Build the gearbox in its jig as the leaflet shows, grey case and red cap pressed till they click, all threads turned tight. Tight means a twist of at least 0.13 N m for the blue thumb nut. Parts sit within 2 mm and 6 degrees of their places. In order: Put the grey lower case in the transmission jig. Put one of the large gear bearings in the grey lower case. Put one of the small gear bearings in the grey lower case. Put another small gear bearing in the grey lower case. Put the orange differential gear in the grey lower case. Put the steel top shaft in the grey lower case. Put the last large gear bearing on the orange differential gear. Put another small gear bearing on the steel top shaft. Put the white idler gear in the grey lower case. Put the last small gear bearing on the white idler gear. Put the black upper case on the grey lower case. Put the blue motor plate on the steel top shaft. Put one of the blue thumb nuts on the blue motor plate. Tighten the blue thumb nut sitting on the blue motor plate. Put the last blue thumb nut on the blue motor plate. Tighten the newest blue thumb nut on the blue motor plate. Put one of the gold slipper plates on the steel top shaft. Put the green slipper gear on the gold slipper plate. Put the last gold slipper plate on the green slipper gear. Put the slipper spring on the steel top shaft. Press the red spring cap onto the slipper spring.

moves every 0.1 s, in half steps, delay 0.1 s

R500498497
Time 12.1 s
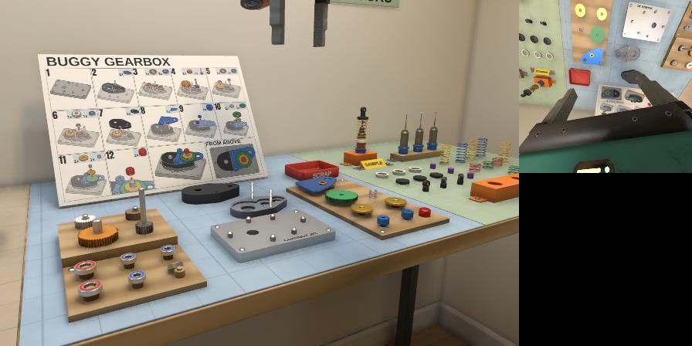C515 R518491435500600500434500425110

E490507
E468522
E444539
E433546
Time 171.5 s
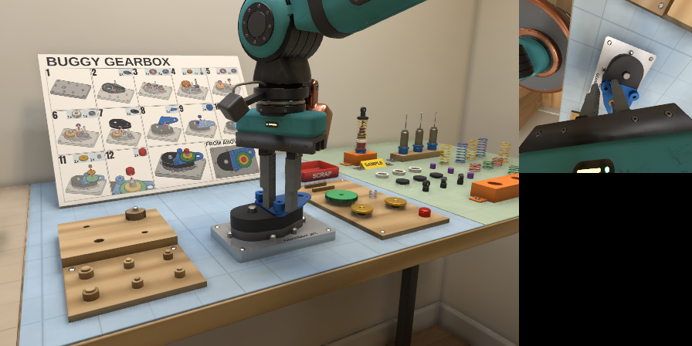C515 R507546382501600500409501541023

R502498500500356502500
R502498498500356500500
R502498498500356500500
R501498498500356500500
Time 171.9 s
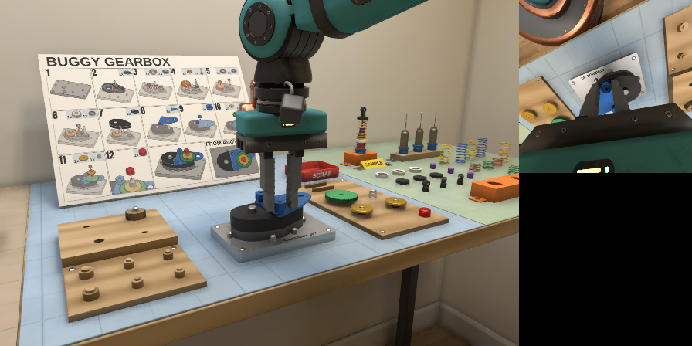C515 R508546382500600500408500460023

R501498498500356500500
R501498499500356500500
R502498499500356500500
R502498499498356501500
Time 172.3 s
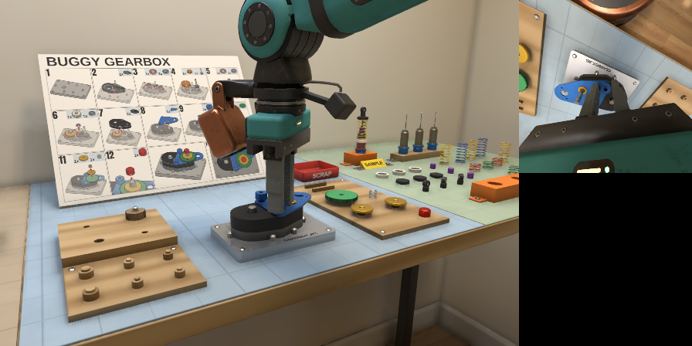C515 R507546382500600501468501405023

R502498500498356500500
R502498500498356500500
R500498500500356500500
R501498498500356500500
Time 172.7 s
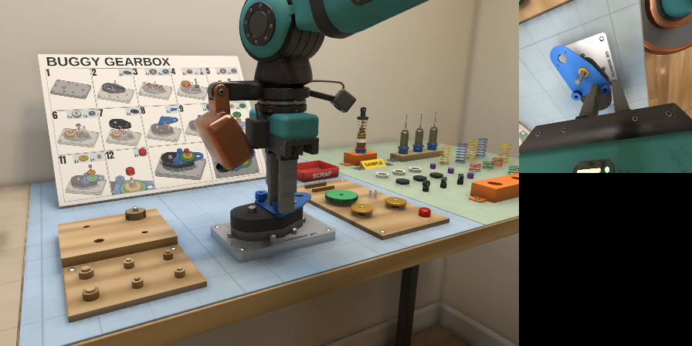C515 R508546382500600500549500413023

R501498498500356500500
R502498499500356500500
R502498499500356500500
R500498500500356500500
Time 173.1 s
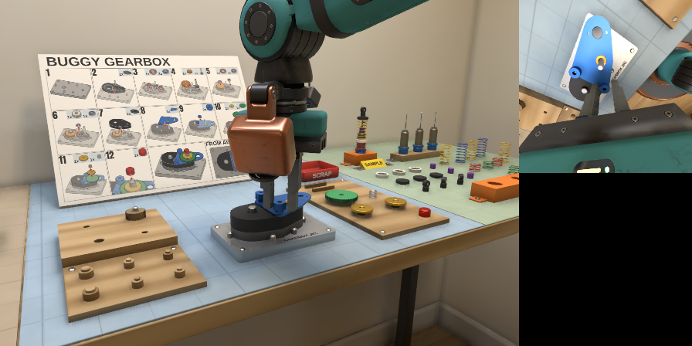C515 R508546382500600500598500478023

R500498498500370500500
R500498498500448500500
R501498498500538500477
R503498499501606498500
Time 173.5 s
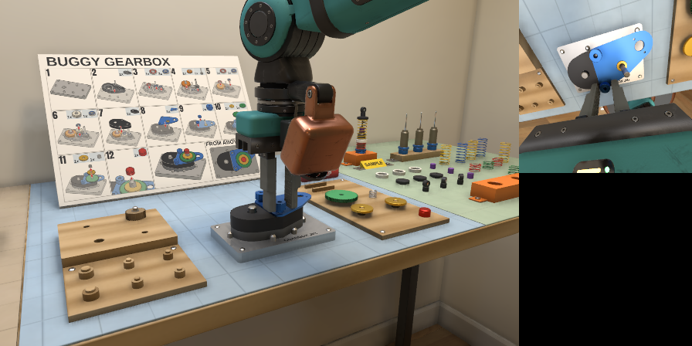C515 R507546382500600500589500546023

R502498501501634498500
R504498501500642500500
R504498500500646500500
R504498499500646500500
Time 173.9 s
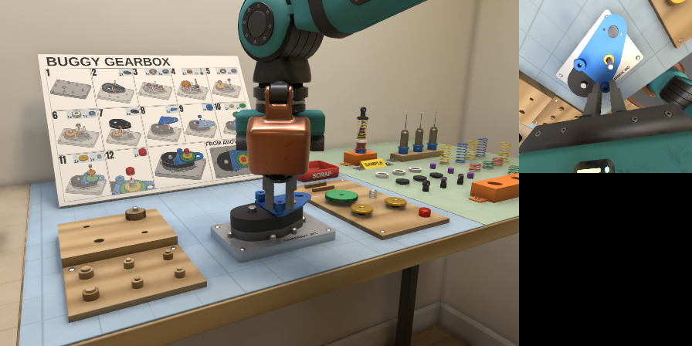C515 R507546382500600500598500482016

R504498500500646500500
R504498499500646500500
R506498500501646499500
R504498500501646498500
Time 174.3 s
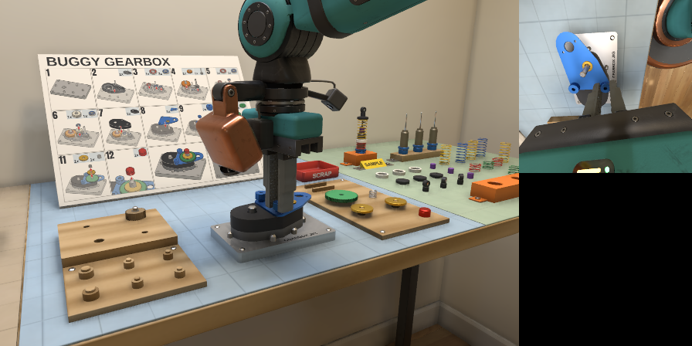C515 R507546382500600500552500415016

R504498499501644498500
R504498499500644498500
R506498500500644500500
R506498498500646500500
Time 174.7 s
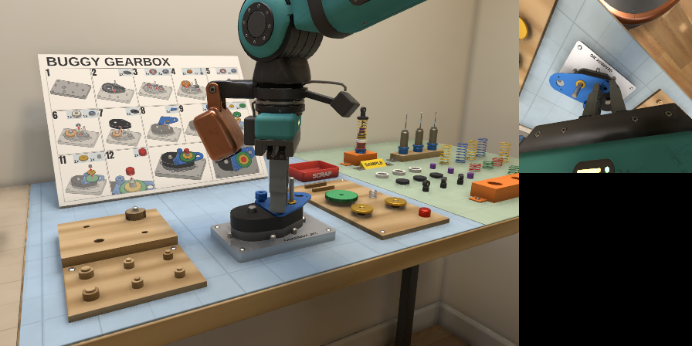C515 R507546382500600500472500404016

R505498497500646500500
R506498498500646500500
R504498498500646500500
R504498497500646500500
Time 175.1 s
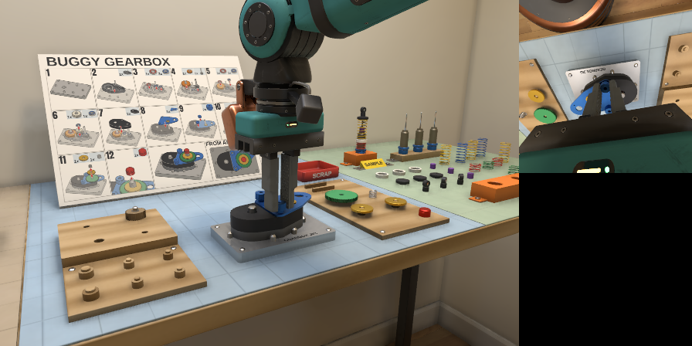C515 R507546382499600500410500456016

R505498497500646498500
R504498498500646500500
R504498497498644500500
R503498497498644501500
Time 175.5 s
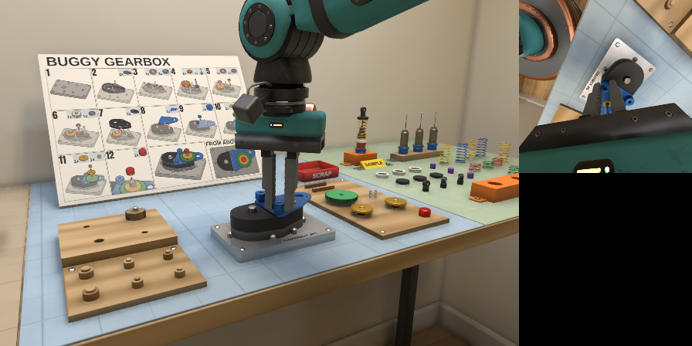C515 R507546382500600501407500538016

R503498498500646500500
R503498497500646500500
R501498498500646500500
R503498499500646500500
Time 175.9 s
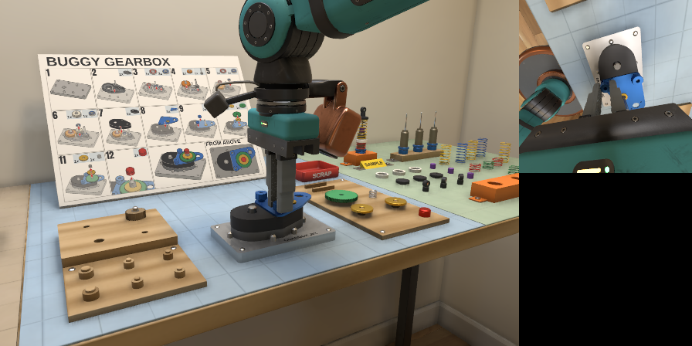C515 R507546382500600501466500594016

R502498498500638500500
R502498500500598500500
hold
hold
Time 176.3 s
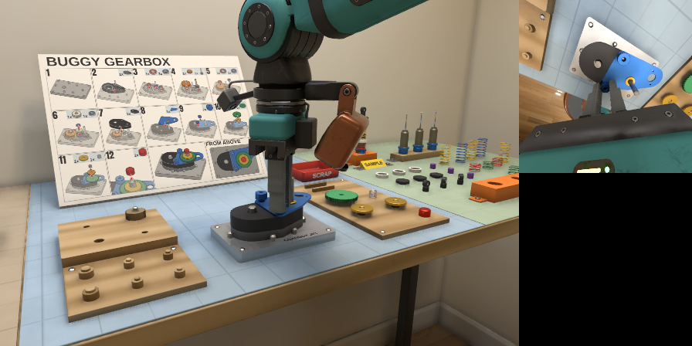C515 R507546382500600500541500591016

hold
R502498499500502500500
hold
hold
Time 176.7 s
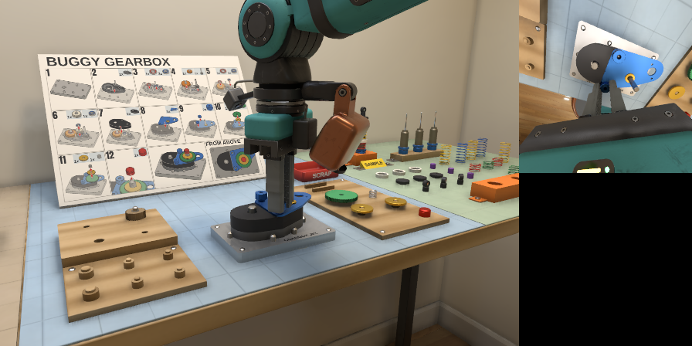C515 R507546382500600500549500587016

hold
R502498499500452500510
R502498499500406500507
R502498499500370500500
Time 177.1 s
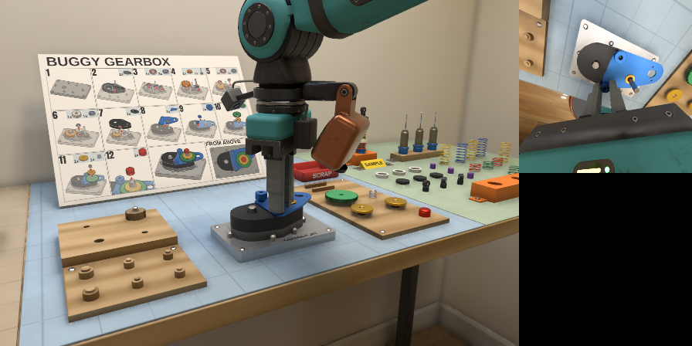C515 R507546382500600500538500593025

R502498499500360500500
R502498500500358500500
R502498498500356500500
R501498498500356500500
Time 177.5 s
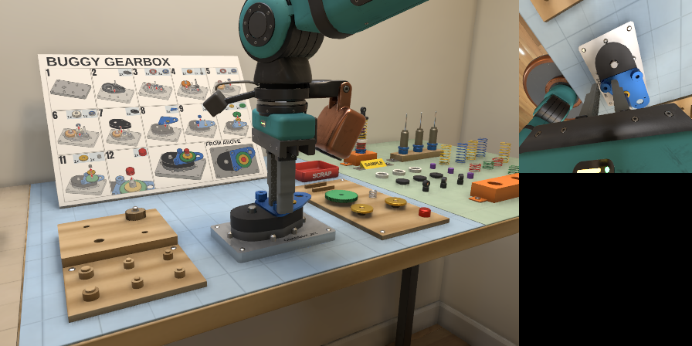C515 R508546382500600500460500592023

R501498498500356500500
R501498499500356500500
R502498499500356500500
R502498499500356500500
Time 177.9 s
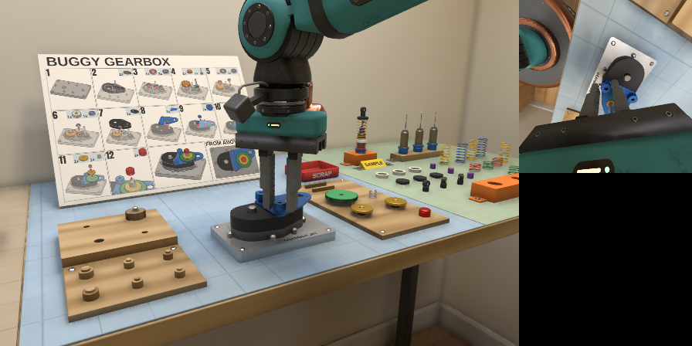C515 R507546382500600500405500531023

R502498500500356500500
R502498500500356500500
R500498498500356502500
R501498498499356502500
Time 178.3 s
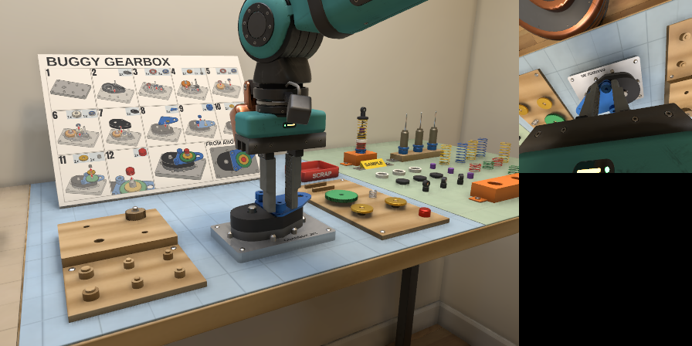C515 R508546382501600500413501451023

R501498498500356500500
R501498499500356500500
R502498499500356500500
R502498499500356500500
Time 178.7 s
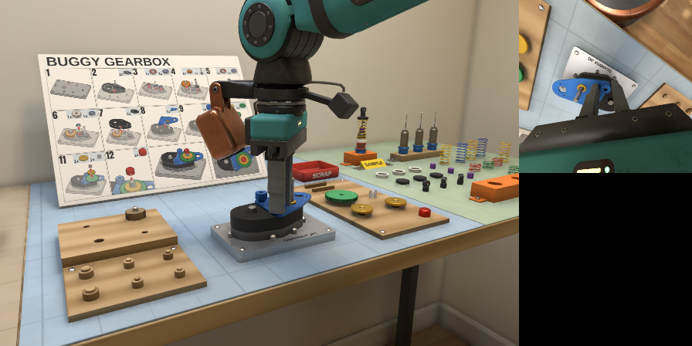C515 R507546382500600500478500402023

R502498500500356500500
R502498500498356500500
R501498498498356499500
R501498498498356499500
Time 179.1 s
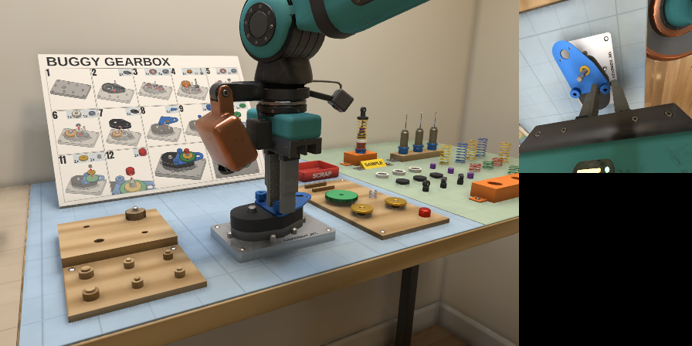C515 R508546382500600500558500418023

R501498498500356500500
R502498499500356500500
R502498499500356500500
R500498500500356500500
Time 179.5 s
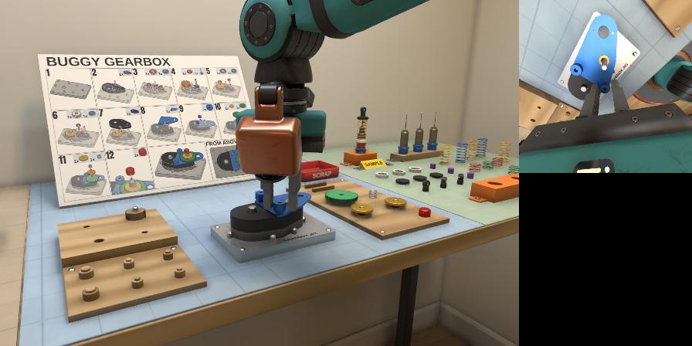C515 R508546382500600500599500488023

R500498500500370500500
R500498498500448500500
R501498498500538500477
R501498498500606500500
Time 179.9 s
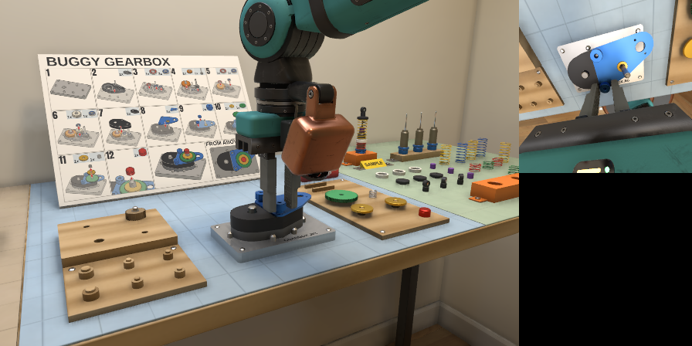C515 R507546382500600500590500544023

R503498499500634500500
R504498501500642500500
R504498500500644500500
R504498499500644500500
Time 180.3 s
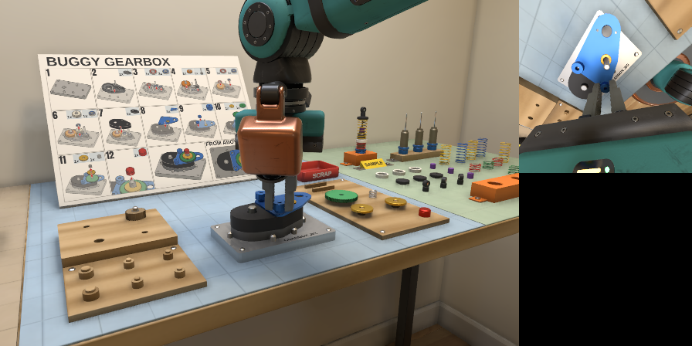C515 R507546382500600500596500472016

R504498500500646500500
R504498499500646500500
R504498498501646499500
R504498500501644498500
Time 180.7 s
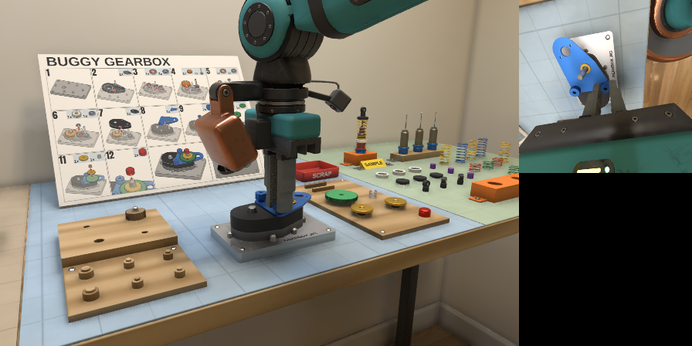C515 R507546382500600500543500410016

R504498499501644498500
R504498499500644498500
R504498500500644500500
R504498499500644500500
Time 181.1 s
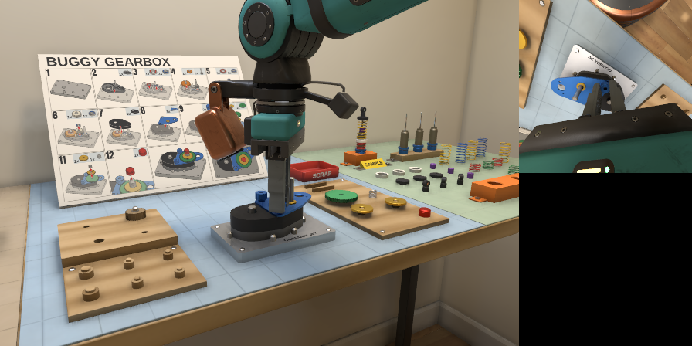C515 R507546382500600500462500408016

R504498498500646500500
R504498499500646500500
R504496498500646500500
R504496497500644500500
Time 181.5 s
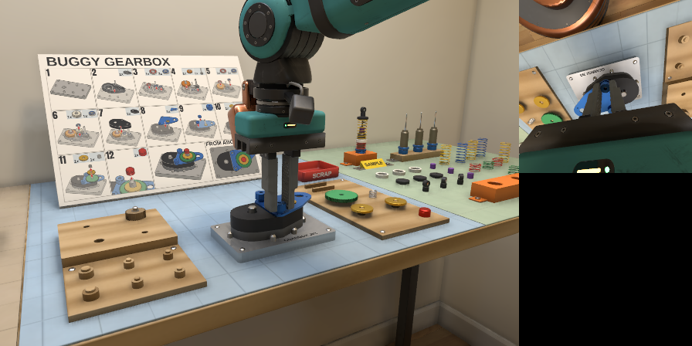C515 R507546382500600500406500467016

R505496497500644500500
R504496498500644500500
R504496497500644500500
R504496498500644500500
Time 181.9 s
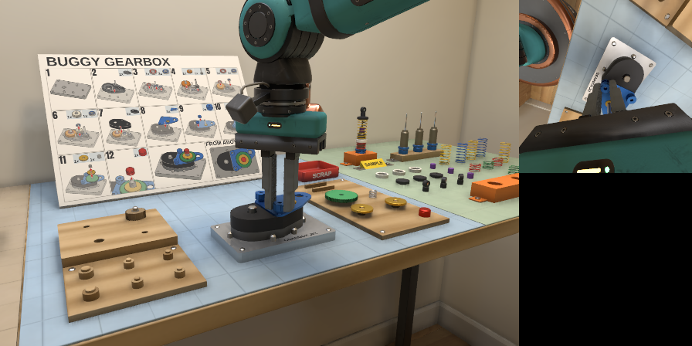C515 R507546382500600501412499547016

R503496498500646500500
R503496497500646500500
R503496499500646500500
R503496499500644500500
